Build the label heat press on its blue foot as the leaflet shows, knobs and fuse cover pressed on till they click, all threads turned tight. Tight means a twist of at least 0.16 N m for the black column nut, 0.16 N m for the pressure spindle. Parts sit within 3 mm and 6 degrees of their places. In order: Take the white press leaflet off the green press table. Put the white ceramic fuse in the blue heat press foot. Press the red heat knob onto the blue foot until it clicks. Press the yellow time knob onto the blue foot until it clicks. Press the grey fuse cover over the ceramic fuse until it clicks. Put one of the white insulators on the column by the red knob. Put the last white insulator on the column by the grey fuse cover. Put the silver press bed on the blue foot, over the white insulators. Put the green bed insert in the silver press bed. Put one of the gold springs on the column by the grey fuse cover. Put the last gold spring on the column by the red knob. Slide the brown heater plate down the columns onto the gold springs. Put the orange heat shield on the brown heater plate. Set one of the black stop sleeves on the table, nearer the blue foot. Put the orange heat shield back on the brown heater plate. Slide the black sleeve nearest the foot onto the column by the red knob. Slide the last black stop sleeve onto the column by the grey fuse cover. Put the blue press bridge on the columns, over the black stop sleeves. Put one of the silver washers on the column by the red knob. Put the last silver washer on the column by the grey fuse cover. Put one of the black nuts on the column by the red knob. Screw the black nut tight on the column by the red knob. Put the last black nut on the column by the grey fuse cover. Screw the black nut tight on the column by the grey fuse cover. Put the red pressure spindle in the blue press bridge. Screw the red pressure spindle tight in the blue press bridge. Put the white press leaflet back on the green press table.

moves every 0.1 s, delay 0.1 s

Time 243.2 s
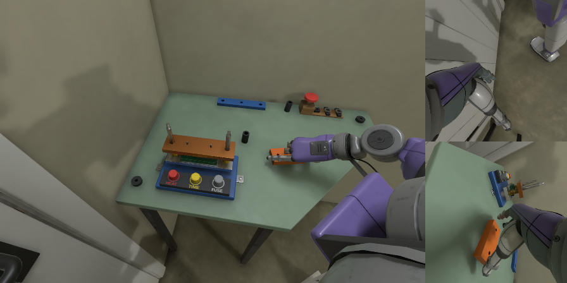C550 R559619334493583556400495495080t511484621i522613621m507545563r489543556e617552250 L451727156522576440551438441096t515512623i521394624m504394625r487393622e464602166 E464550

R498492505494516500500
R498493505494517501500e503484511
R498494505493517501500e500502502
R499494505493518501500
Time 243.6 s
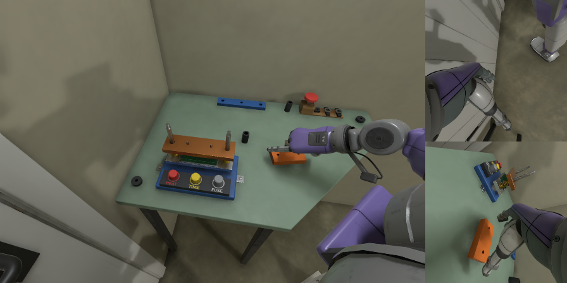C550 R559615336504587550401496516080t511484621i522613621m507545563r489543556e619543255 L451727156522576439551438441096t515512623i521394624m504394625r487393622e464602166 E464550

R501495505493519502500
R502497504493518502500
R501498504494518503500e496514500
R501498504494518503500e497511502
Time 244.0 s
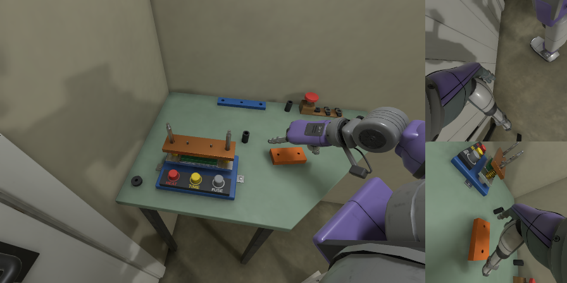C550 R560612338515592536410497544080t511484621i522613621m507545563r489543556e618551254 L451727156522576439551438441096t515512623i521394624m504394625r487393622e464602166 E464550

R502498504494518503500e497509504
R502498503494518504500e498505505
R501499502494518504500
R501500502495518504500e498505505
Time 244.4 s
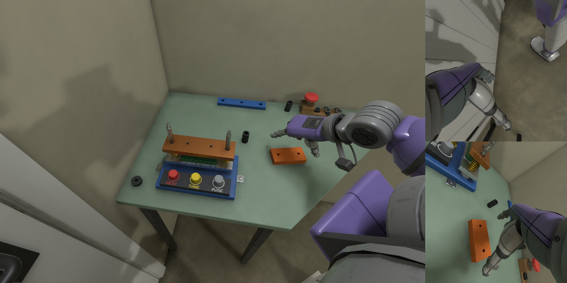C550 R560612339518595525423497564080t511484621i522613621m507545563r489543556e617553255 L451727156522576439551438441096t515512623i521394624m504394625r487393622e464602166 E464550

R501500502495518505500e499502506
R501501502495518505500
R501501502496517505500e499501506
R501501501496518506500
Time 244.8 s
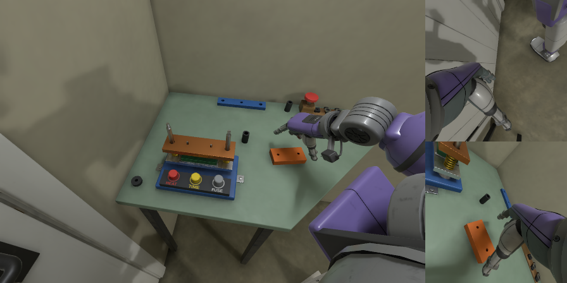C550 R561612339515598512446498584080t511484621i522613621m507545563r489543556e616555258 L451727156522576440551438441096t515512623i521394624m504394625r487393622e464602166 E464550

R500502500496518506500e499503504
R499503500497518506500e500500505
R498503499498517506500e500498506
R497503499498517506500e501497506
